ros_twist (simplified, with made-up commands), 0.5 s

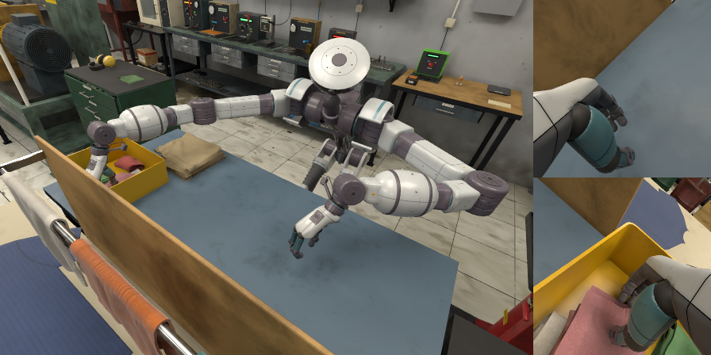R 981 -568 34, -18 -4 -98, 96 19 -19, 44, tips 22 26 153, 30 90 154, 6 92 154. L 732 236 78, -1 0 -100, -94 34 0, 39, tips 22 -28 153, 30 -88 155, 5 -88 155. Base. Camera 1312 462 825, -65 -45 -61, -60 80 5

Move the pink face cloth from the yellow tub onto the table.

right_twist: {linear: {x: 0.000, y: 0.000, z: 0.000}, angular: {x: 0.00, y: 0.00, z: 0.00}}
right_gripper: {position: 0.015}
right_thumb: {thumb_x: 0.000, thumb_y: 0.015, thumb_z: -0.001}
right_index: {index_x: -0.002, index_y: -0.014, index_z: -0.001}
right_middle: {middle_x: 0.000, middle_y: -0.014, middle_z: -0.003}
left_twist: {linear: {x: 0.000, y: 0.000, z: 0.000}, angular: {x: 0.00, y: 0.00, z: 0.00}}
left_gripper: {position: 0.039}
left_thumb: {thumb_x: 0.000, thumb_y: 0.000, thumb_z: 0.000}
left_index: {index_x: 0.000, index_y: 0.000, index_z: 0.000}
left_middle: {middle_x: 0.000, middle_y: 0.000, middle_z: 0.000}
cmd_vel: {linear: {x: 0.000, y: 0.000}, angular: {z: 0.000}}
